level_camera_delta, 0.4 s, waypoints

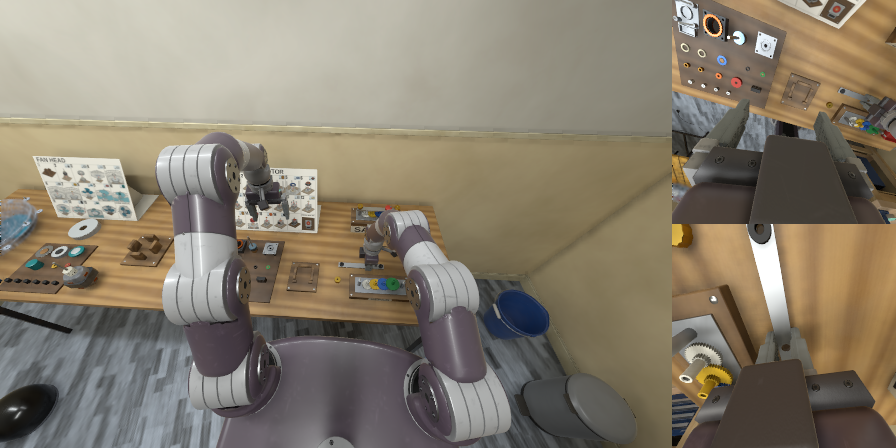R 139 848 481, 0 100 1, 5 -1 100, 21. L -216 556 504, 0 100 0, 100 0 9, 94. Base. Camera 861, 0 77 64, 100 0 0

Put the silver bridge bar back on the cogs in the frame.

R510470490500501501479 L500500500 B501500501
